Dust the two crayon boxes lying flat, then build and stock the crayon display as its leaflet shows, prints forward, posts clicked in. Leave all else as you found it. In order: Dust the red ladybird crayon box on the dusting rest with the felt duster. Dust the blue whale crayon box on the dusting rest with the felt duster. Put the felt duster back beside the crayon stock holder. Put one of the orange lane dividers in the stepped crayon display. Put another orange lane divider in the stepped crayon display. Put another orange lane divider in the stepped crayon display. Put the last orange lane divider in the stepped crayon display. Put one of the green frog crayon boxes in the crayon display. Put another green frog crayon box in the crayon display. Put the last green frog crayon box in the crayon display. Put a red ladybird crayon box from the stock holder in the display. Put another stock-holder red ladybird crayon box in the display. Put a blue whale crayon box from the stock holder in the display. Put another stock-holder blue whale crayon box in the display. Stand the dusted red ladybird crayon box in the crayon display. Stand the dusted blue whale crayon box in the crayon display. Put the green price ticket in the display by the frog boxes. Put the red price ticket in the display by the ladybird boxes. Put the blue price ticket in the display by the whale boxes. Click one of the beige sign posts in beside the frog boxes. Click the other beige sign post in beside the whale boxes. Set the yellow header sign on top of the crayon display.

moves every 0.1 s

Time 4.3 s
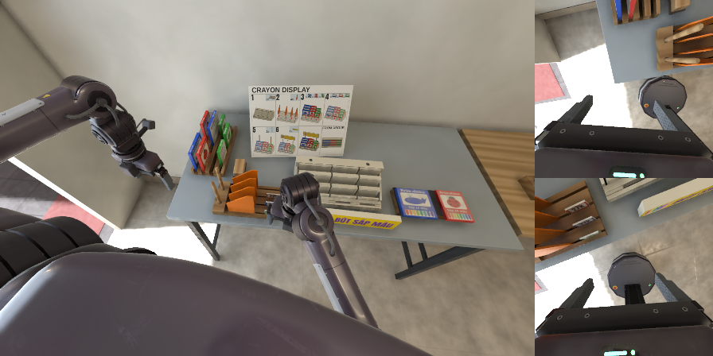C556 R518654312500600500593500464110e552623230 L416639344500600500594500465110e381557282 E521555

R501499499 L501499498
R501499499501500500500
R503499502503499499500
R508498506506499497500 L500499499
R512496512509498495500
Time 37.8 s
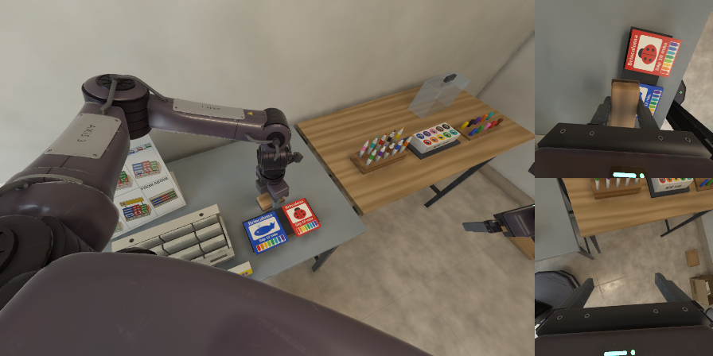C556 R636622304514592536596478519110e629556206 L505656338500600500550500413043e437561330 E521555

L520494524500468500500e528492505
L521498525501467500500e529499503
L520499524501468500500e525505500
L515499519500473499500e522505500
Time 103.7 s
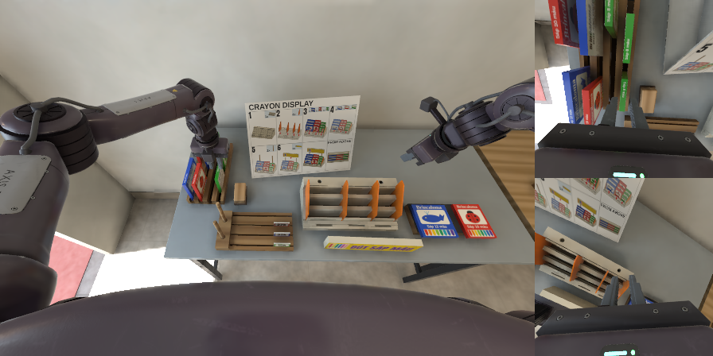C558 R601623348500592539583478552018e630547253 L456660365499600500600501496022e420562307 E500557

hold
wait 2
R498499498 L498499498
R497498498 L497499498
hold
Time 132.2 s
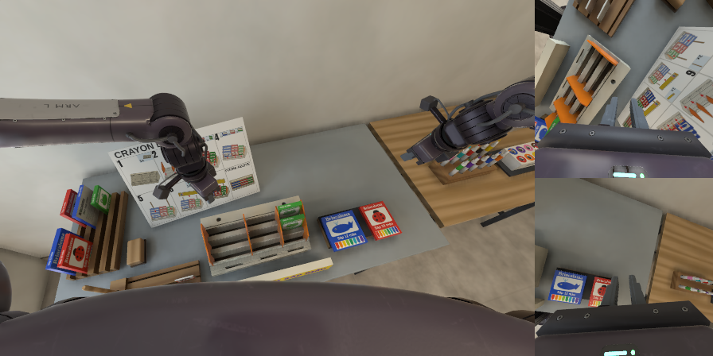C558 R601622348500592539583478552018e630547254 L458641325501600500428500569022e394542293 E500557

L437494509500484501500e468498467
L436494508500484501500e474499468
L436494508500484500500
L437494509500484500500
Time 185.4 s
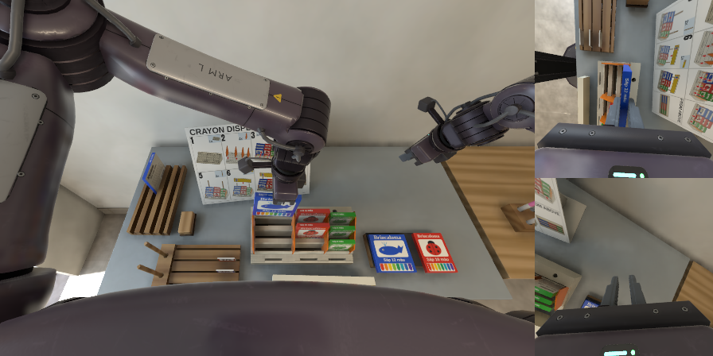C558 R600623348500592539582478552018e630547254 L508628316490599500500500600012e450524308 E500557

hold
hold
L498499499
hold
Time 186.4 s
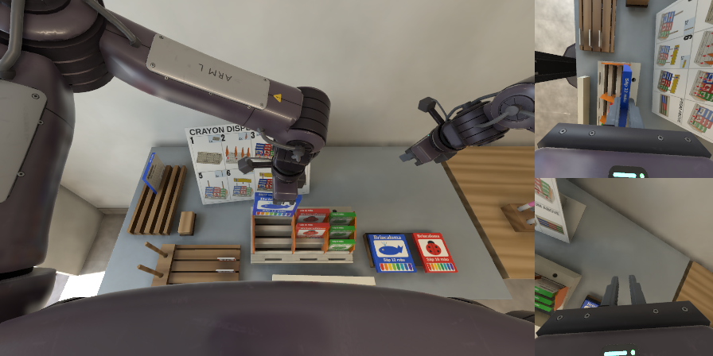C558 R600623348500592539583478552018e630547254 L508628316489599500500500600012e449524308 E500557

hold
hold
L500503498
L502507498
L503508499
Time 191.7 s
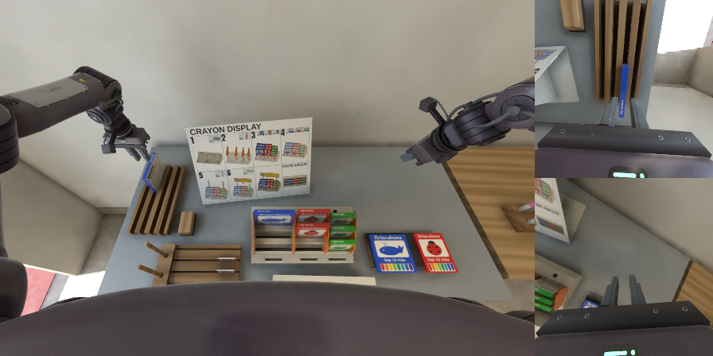C558 R601623348500592539582478552018e631547253 L394653368500600500400500502022e403552299 E500557

hold
L500500499
hold
L500499498
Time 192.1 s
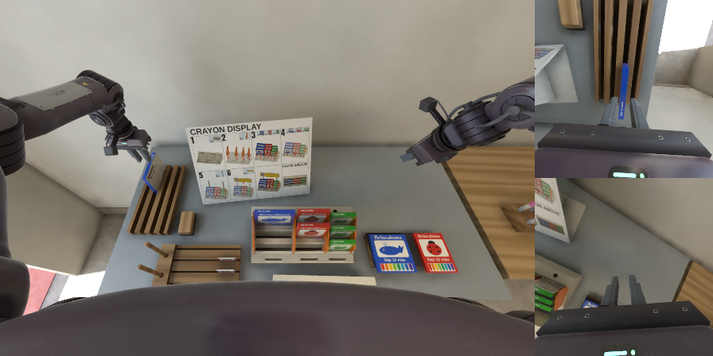C558 R601623348500592539582478552018e631547254 L394654369500600500400500502022e403553300 E500557

hold
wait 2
L500499497
hold
hold
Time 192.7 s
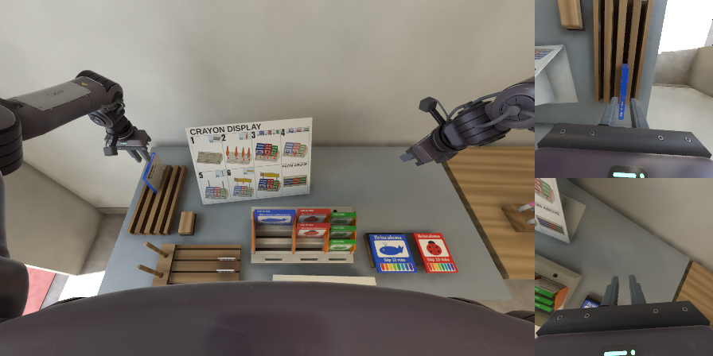C558 R601623348500592539582478552018e631547254 L393654368500600500400500502022e403553299 E500557

L501499498
hold
hold
L500508498
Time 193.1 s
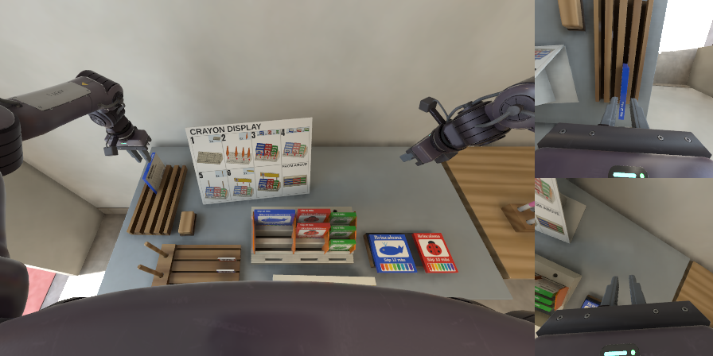C558 R601623348500592539582478552018e631547254 L394655368500600500400500502022e403553299 E500557

L500518498
L500520498
L501517499
L501516498
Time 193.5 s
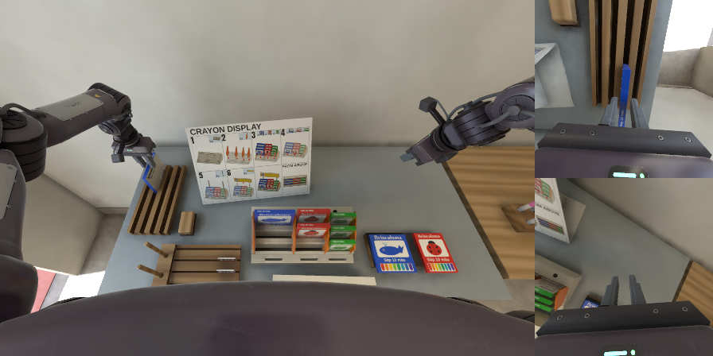C558 R601623348500592539582478552018e631547254 L394663368500600500400500502022e406558301 E500557

L500515497
L499508498
hold
hold
L501499497500500500478
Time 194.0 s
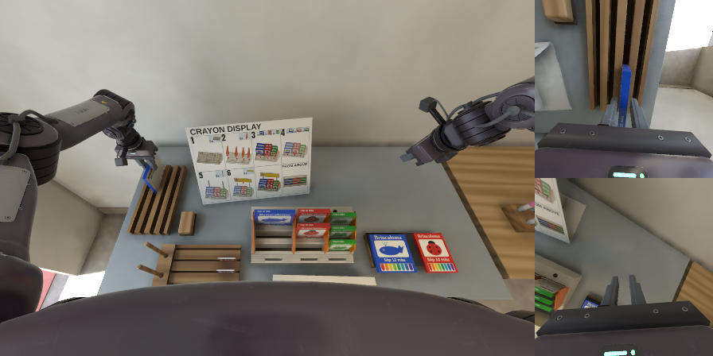C558 R601623348500592539582478552018e631547254 L394667368500600500400500502022e408562302 E500557

hold
L500499498
hold
hold
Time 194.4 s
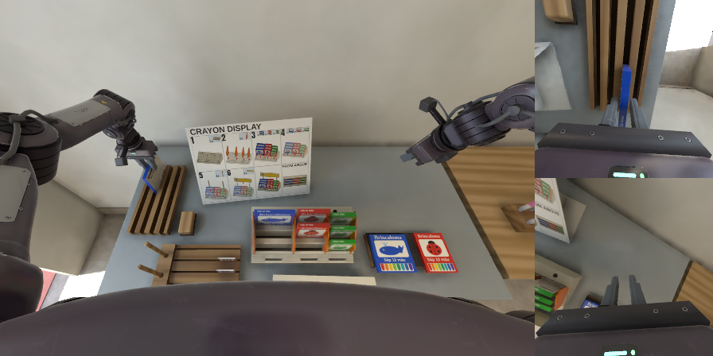C558 R601623348500592539582478552018e631547254 L394667368500600500400500502014e408562302 E500557

hold
hold
hold
L500486497
L502471497500498500500
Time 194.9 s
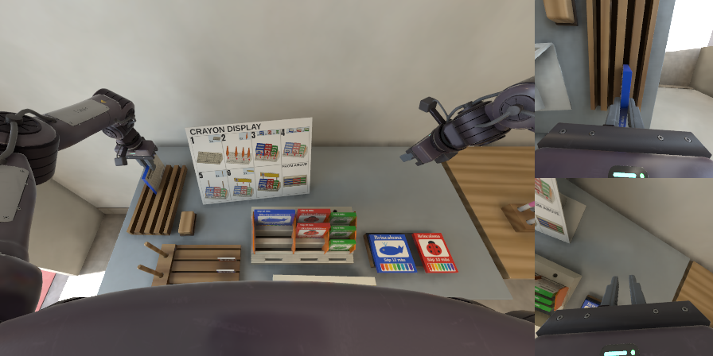C558 R601623348500592539582478552018e631547253 L394665368500600500400500502012e407560301 E500557

L510460497501490500500
L520454496502481500500
L529448496502474501500
L534444496502469501500
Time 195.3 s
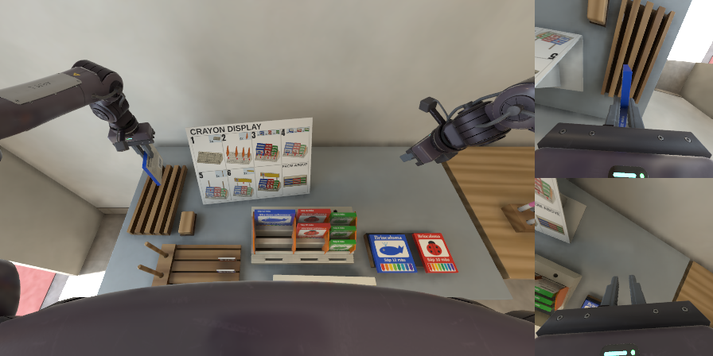C558 R601623348500592539582478552018e631547254 L402645368499600503403499476012e398548296 E500557

L536442497502467501500e501473499
L536443497502466501500e509465503
L537444496502466501500e516459505
L537445496502466502500e523459507
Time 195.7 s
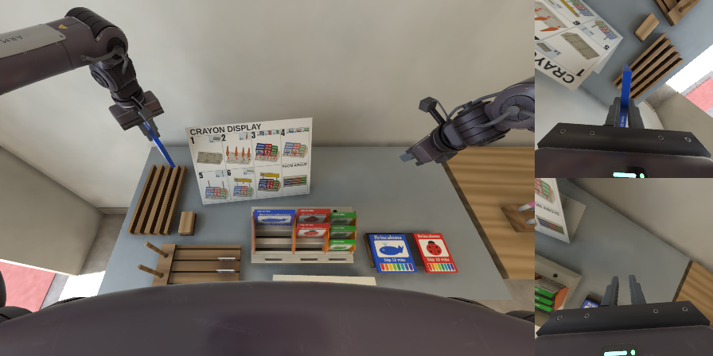C558 R601623348500592539582478552018e631547254 L418620367495600505427500431012e399533294 E500557

L540452495501466502500e530461508
L543463495501468501500e535465509
L537478496501475501500e531477509
L528490497501482501500e523491509
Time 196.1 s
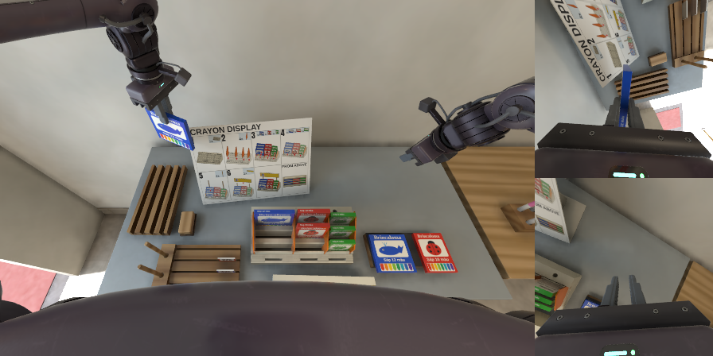C558 R601623348500592539583478552018e630547254 L435604365490599503466500406012e410518297 E500557

L514497497501490501500
hold
L498500498500500499500
hold
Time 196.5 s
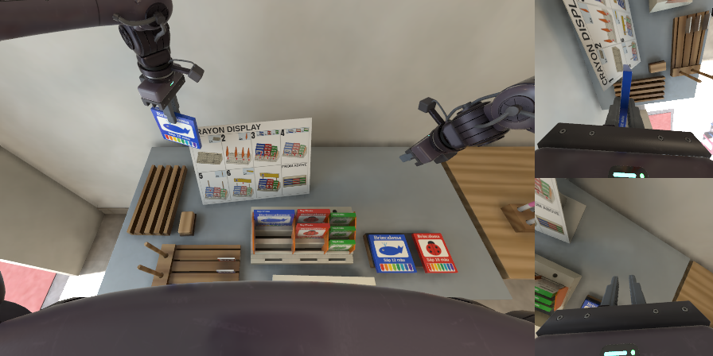C558 R601623348500592539582478552018e630547254 L439603365490599503474500403012e413518297 E500557

hold
L500499499 B496496503
B488488509
B480479515
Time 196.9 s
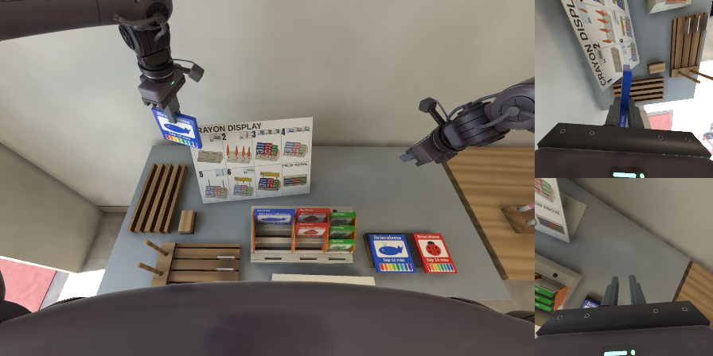C558 R601623347500592538582478552018e632547252 L440604364490599502474500403012e414518296 E500557

B473471520
B467465524
B463459527
B460456530
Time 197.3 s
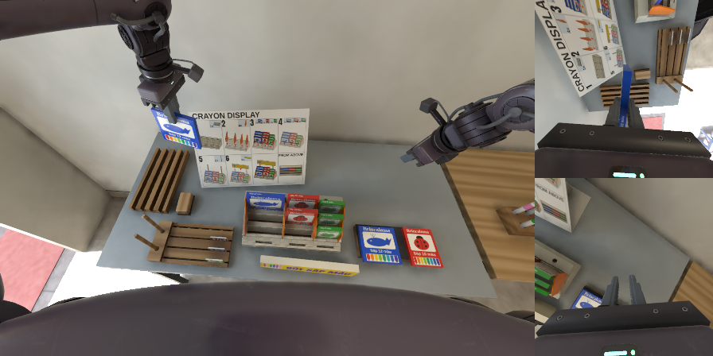C558 R601623348500592539583478552018e631547253 L440603364490599503474501403012e413518297 E500557

B458454532
B457453533
B458454532
B461458530
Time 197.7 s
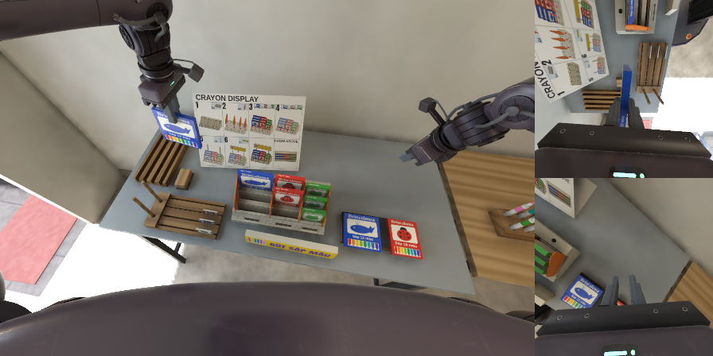C558 R601623348500592539582478552018e630547254 L439603365490599503474500403012e413518298 E500557

B465463526
B470468522
B477475517
B485483512
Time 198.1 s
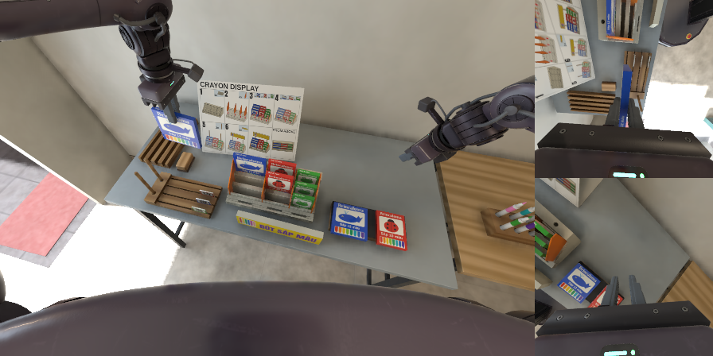C558 R600623349500592539583478552018e629547256 L439603366490599503474500403012e412518299 E500557

B492492506
hold
hold
L498499498500500500500
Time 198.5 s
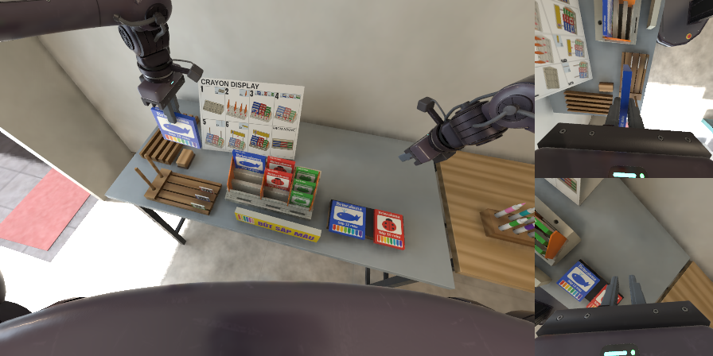C558 R600623349500592538582478552018e630547254 L439604365490599503474500403012e413518298 E500557

hold
hold
hold
hold
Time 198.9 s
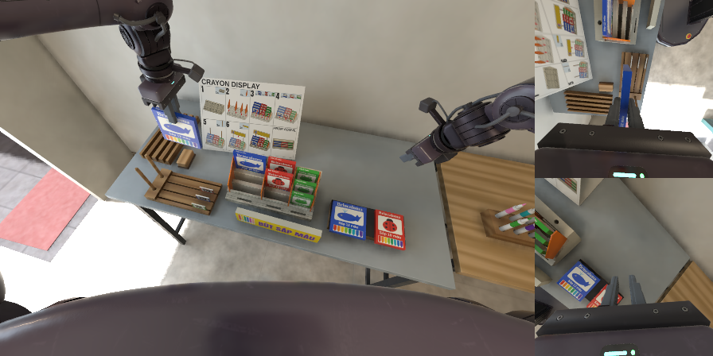C558 R601623348500592539583478552018e630547254 L439603365489599503474500403012e413518298 E500557

hold
hold
L501501498
L516509497
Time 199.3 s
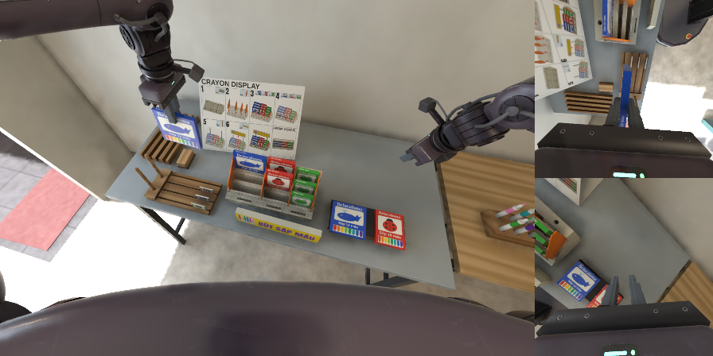C558 R601623348500592539582478552018e630547254 L439603365490599503474500403012e413518298 E500557

L534518496
L546526495
L553530495
L554531494
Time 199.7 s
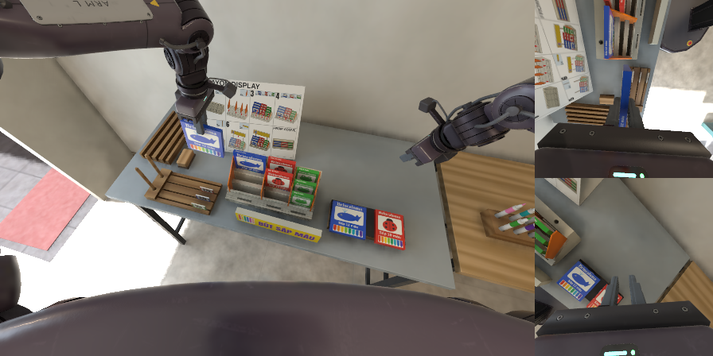C558 R601623348500592539583478552018e630547254 L459615363489599503474500403012e423524305 E500557

L552530494e539518516
L548528494e539518513
L543526495e537520510
L529522496e527517506
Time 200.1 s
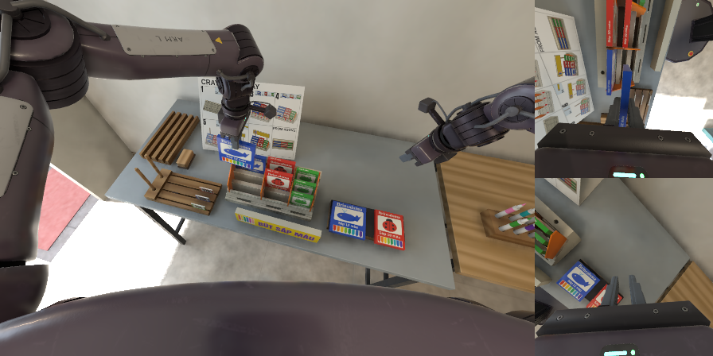C558 R601623348500592539582478552018e630547254 L481628361489599502474500403012e438532310 E500557

L514517497
L503509499
L499502499
hold
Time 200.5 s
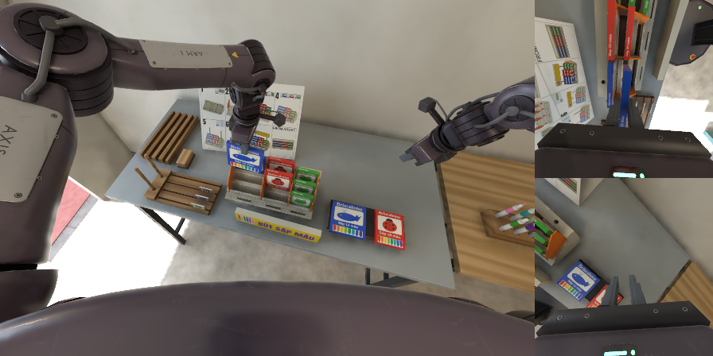C558 R600623348500592539582478552018e630547254 L485633361490599503474500403012e442535311 E500557

hold
L499499498
hold
hold
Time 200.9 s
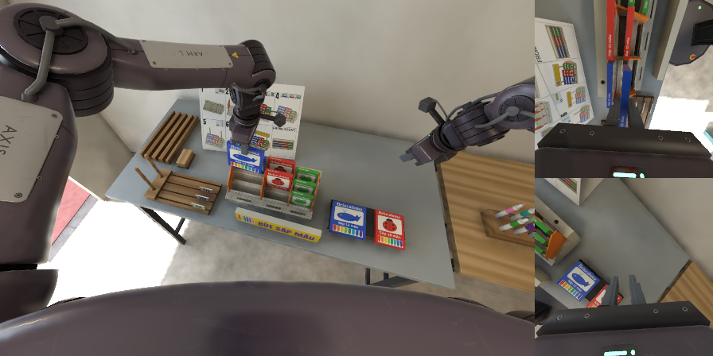C558 R601623348500592539583478552018e630547254 L485633361490599503474500403012e442535311 E500557

hold
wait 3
L498499499
hold
hold
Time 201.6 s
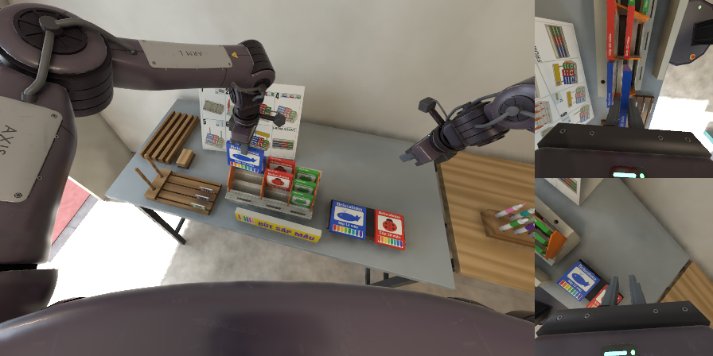C558 R601623348500592539582478552018e630547254 L484633361490599503474500403012e442535311 E500557

hold
L501503498
L504506497
L505507497
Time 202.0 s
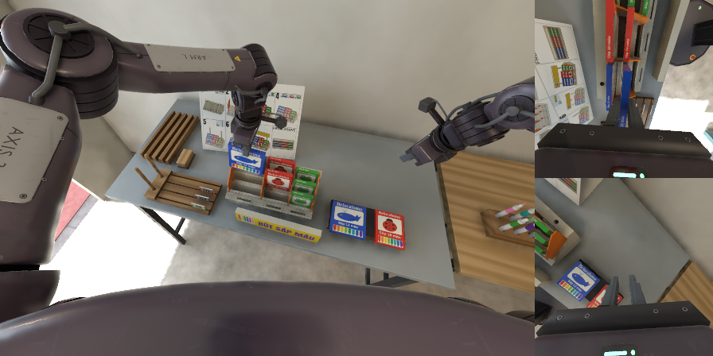C558 R601623348500592539582478552018e630547254 L486635361490599503474500403012e443536311 E500557

L504508498500501499500
L499512499500501497500
L494515500499500494500
L492516501498500493500
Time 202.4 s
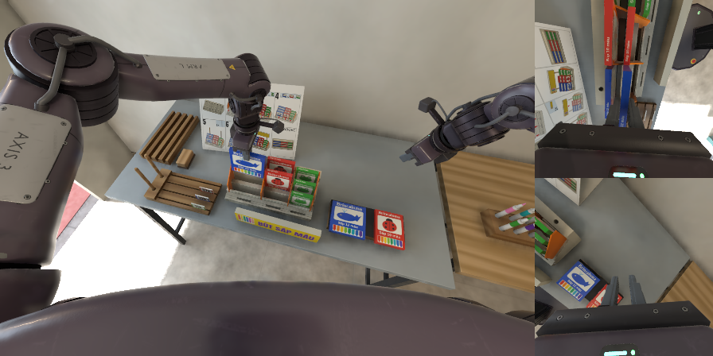C558 R601623348500592539583478552018e630547254 L485641361496600501473500404012e440540312 E500557

L492518500498500494500
L495522500
L498526499500500498500
L499525498
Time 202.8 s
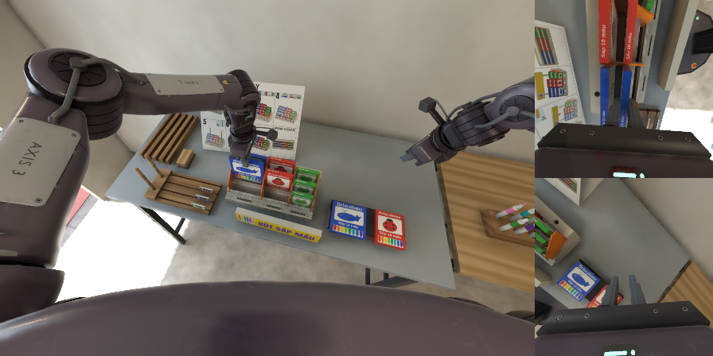C558 R601623348500592539583478552018e630547254 L484652362501600500473500404012e439546312 E500557

L498523498
L498517499
L499512499
L499505498
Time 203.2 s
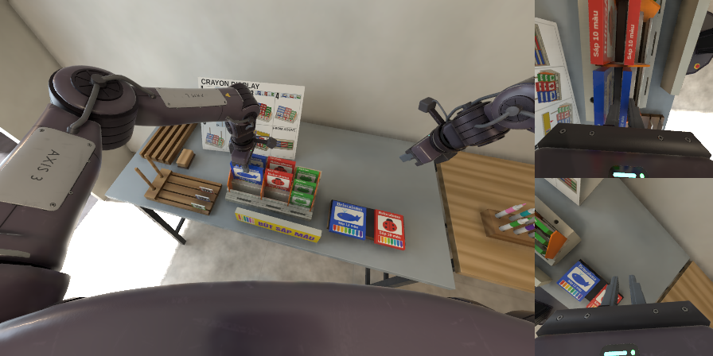C558 R601623348500592539583478552018e630547254 L484659362500600500473500404012e440552312 E500557

L499501498
hold
hold
L498500499500500500510
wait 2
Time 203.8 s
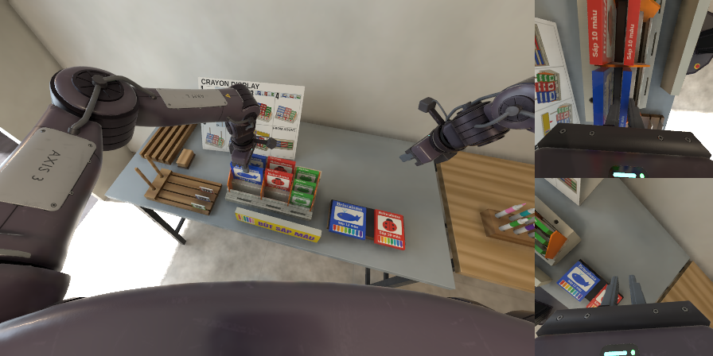C558 R601623348500592539583478552018e630547254 L484659362500600500473500404012e440552312 E500557

hold
L499499499
hold
hold
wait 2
